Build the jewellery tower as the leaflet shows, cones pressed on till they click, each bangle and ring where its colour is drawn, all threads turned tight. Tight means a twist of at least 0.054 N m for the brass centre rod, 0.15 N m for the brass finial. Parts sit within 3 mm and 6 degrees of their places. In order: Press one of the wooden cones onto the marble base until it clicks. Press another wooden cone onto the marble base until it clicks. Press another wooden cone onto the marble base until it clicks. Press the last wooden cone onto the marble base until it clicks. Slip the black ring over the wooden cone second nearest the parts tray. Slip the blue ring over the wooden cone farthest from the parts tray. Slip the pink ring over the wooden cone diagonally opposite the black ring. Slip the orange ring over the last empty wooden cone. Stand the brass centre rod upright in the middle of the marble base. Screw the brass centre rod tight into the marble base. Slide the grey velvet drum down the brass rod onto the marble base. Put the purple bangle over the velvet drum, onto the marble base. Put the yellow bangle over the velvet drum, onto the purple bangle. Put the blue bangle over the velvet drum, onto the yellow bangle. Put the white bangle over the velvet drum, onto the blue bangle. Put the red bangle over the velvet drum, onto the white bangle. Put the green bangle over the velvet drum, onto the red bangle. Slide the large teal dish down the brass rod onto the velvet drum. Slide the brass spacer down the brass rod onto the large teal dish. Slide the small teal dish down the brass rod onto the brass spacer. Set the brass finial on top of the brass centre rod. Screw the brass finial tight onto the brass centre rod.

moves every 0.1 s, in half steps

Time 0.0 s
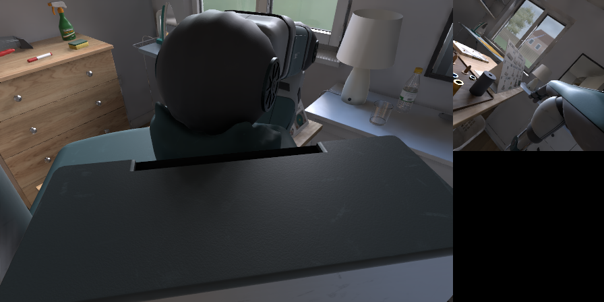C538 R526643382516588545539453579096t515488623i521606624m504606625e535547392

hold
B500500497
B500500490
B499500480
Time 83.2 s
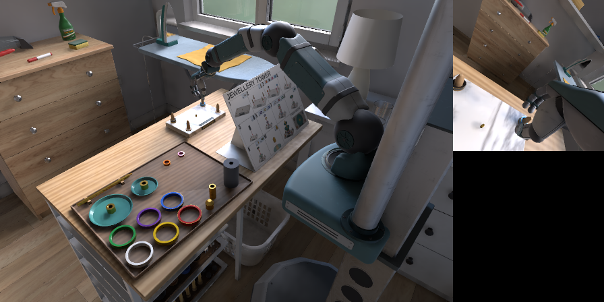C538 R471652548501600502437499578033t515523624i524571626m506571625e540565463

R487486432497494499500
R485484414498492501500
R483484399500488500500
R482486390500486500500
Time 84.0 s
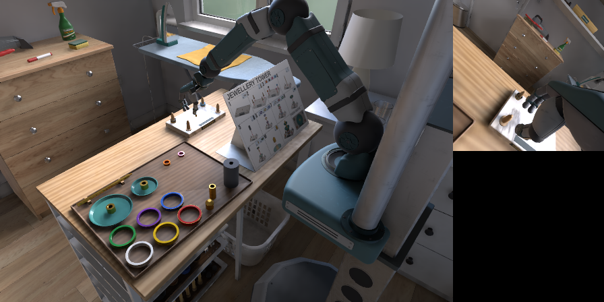C538 R465648506500600501424499565033t515523624i524571626m506571625e541543444

R478510384497484499500
R479516385498482501500
R480524387498482501500
R479534390497482499500
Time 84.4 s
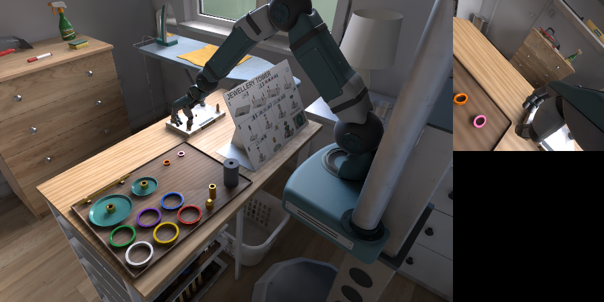C538 R461652483500600501417499556033t515523624i524571626m506571625e540539435

R482546405497484499500
R485556429498488501500
R491552456
R495536477500496500500
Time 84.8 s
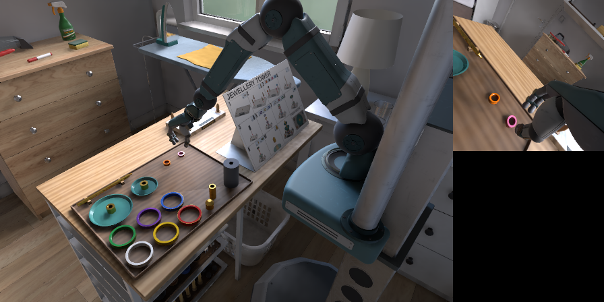C538 R459662471500600500413500550033t515523624i524571626m506571625e535541432

R498520489500498500500
hold
hold
hold
R498512501
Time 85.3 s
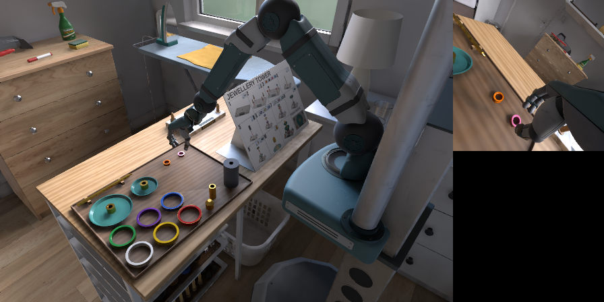C538 R459664470500600500413500549033t515523624i524571626m506571625e534542432

R498524504
R499534503
R500536500
R502530499
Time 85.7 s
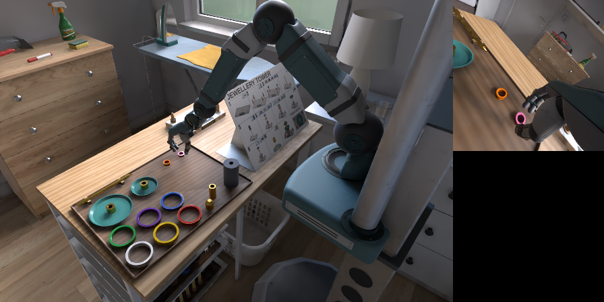C538 R458670470500600500413500549033t515523624i524571626m506571625e531546434

R500520500
hold
hold
hold
Rt500505500i500495500m500496500
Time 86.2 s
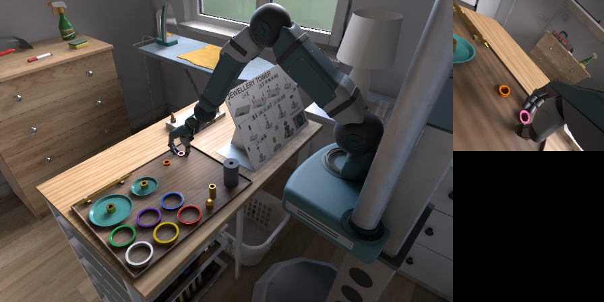C538 R458672470500600500413500549033t515523624i524571625m506571625e529548435

hold
Ri500494500m500496501
Rt500504500i500494499m500496500
Ri500496500m500495500
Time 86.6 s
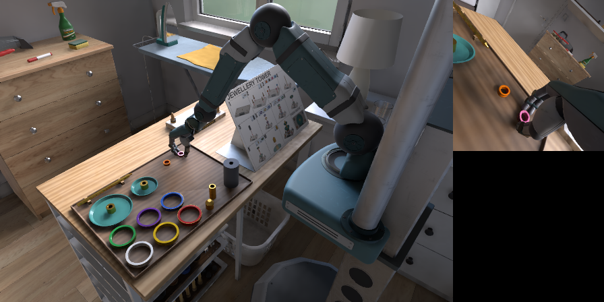C538 R458672470500600500413500549022t515528624i524564625m506566625e530548435

Rt500503500
Rt500501500m500499500
R500502500t501505499i499497499m500499499
R500498500t501507498m500498499
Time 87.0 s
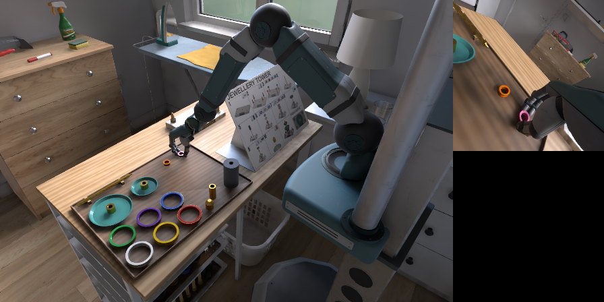C538 R458672470500600500413500549020t515528624i524563626m506564625e530548435

R500482500
R500462504t501507498
R500440519500504500500t501508499i499495499m500496499
R498426537500506500500t500507498
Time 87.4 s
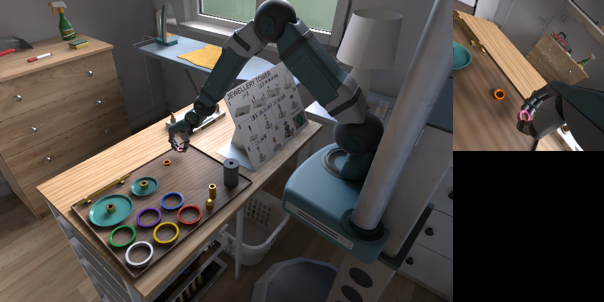C538 R458665472500600500413500550019t515530624i524563626m506564625e533544433

R498426560499510498500
R503434579499512498500
R510448593500516500500
R516460599500516500500
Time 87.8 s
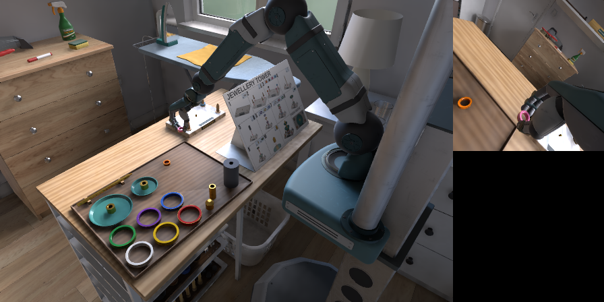C538 R459652487500600500418500557018t515530624i524563626m506563625e538540436

R523470602500518500500
R529476605500518500500t501508498
R537484602500518500500
R543488601502516499500t501509498i500495498m500496498
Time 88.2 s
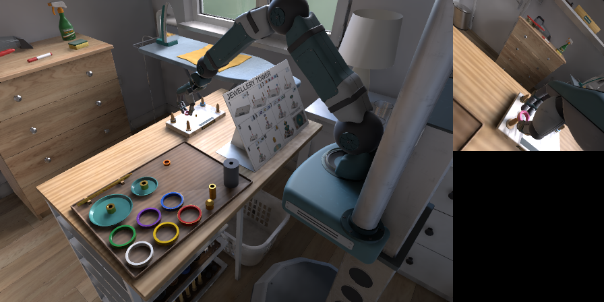C538 R464646507500600499426501567018t515530624i524563626m506563625e541543443

R549494599503516501500
R554498599501518502500
R560502593500518500500t501510498
R565508589500518500500
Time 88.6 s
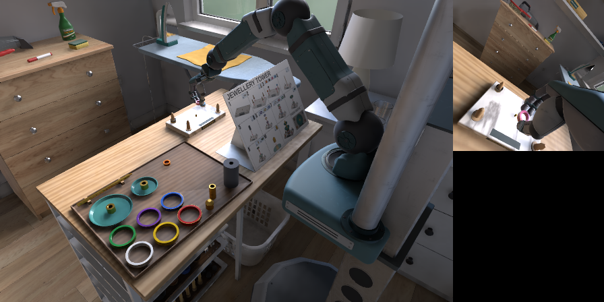C538 R474646527500600499435501576018t515530624i524562625m507563625e544547451

R570514583502518499500
R572520575502516499500
R562524560502514499500
R550526544501510502500
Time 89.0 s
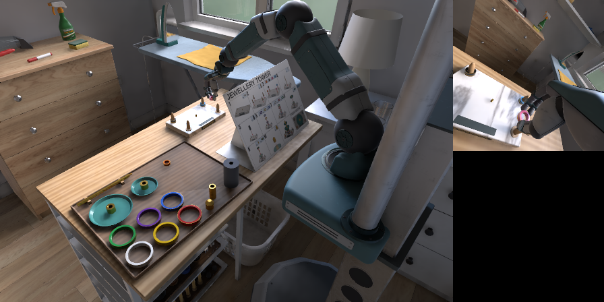C538 R487650542500600499444501583018t515530624i524562625m507563625e548551458

R531524525501506502500
R518518512
R508510505500500500500
hold
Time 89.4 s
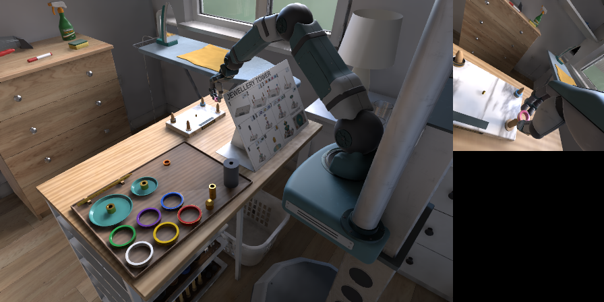C538 R491654546500600500447500585018t515530624i524562625m507563625e549553461

R501500502500500500500
hold
R502502499
R502514499498502501500
R502528499497506502500
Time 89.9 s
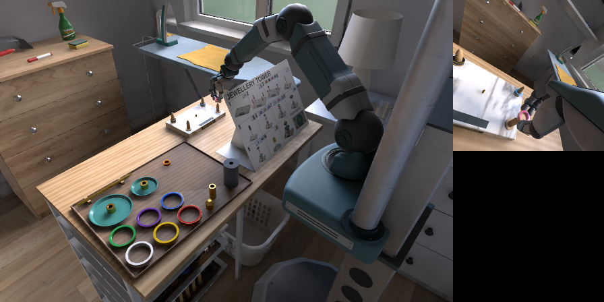C538 R492655546500600500447500585018t515530624i524562625m507563625e549553461

R500536500
R500538500
R501536497
R502534499
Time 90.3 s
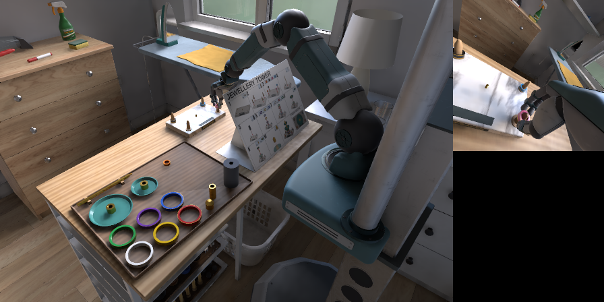C538 R492662546499600498449501586018t515530624i524562625m507563625e548557464

R500528500
R500522500
R500512500
hold
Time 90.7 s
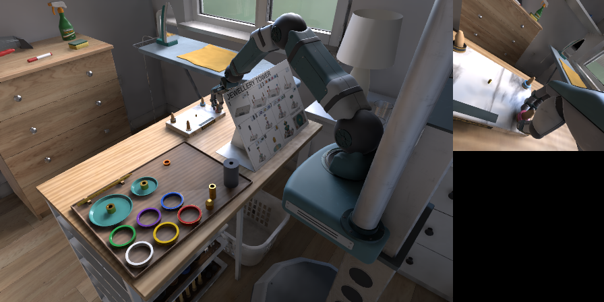C538 R492667546499600498449501586018t515530624i524562625m507563625e547560465

hold
hold
Rt501505499i499497500m500498500
Rt501500500i500499500m500499500
Rt500498500i500502500m500502500
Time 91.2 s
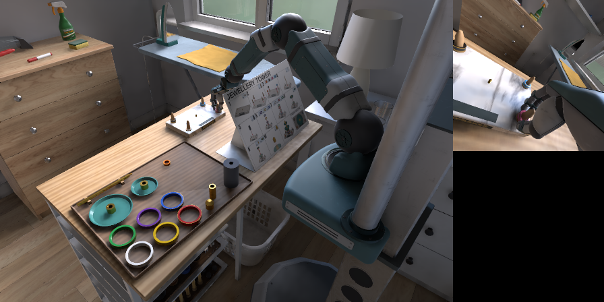C538 R492667546499600498449501586020t515529624i524563626m507564625e547560465

Rt500496500i500504500m500504500
Rt500494500i500508500m500507500
hold
Rt500497500
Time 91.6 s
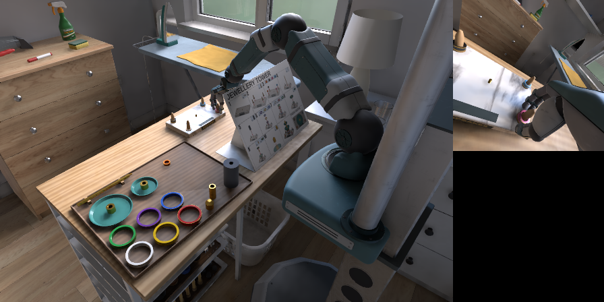C538 R492667546499600498449501586032t515523624i525570625m507570625e547560465

Ri499501500
R500490500
R500470500
R495452496
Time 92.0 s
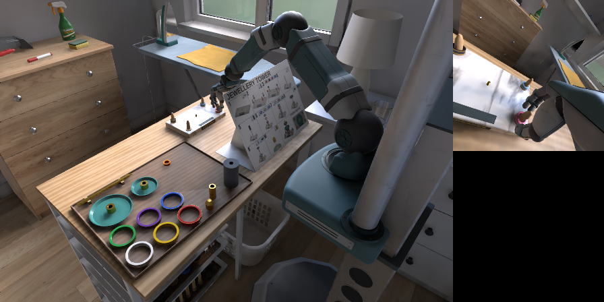C538 R492663546499600498449501586033t515523624i524571625m507571625e547558464

R486442490500496500500
R467448471500492500500
R441460450500486500500
R427474431500482500500
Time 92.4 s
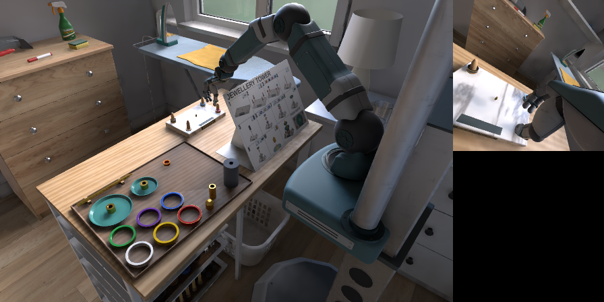C538 R483654538499600499443501582033t515523624i524571625m507571625e547552459

R424484418500482500500
R426488414500482500500
R430494410500480500500
R432498406500480500500
